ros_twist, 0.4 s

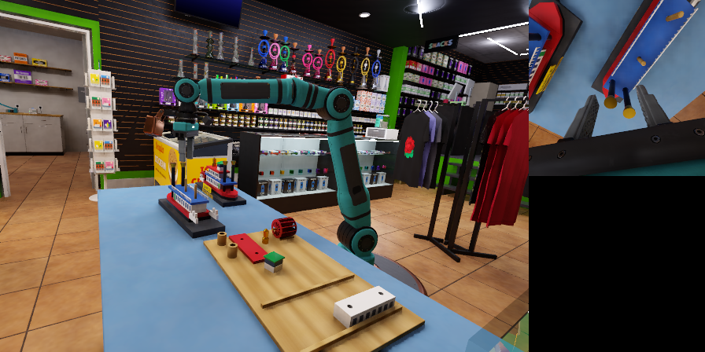R 748 -285 193, 0 0 -100, 69 72 0, 54. Camera 1092 627 344, -59 -78 -21, -80 59 7

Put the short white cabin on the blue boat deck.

twist: {linear: {x: -0.026, y: 0.227, z: -0.004}, angular: {x: -0.01, y: 0.00, z: 0.22}}
gripper: {position: 0.054}
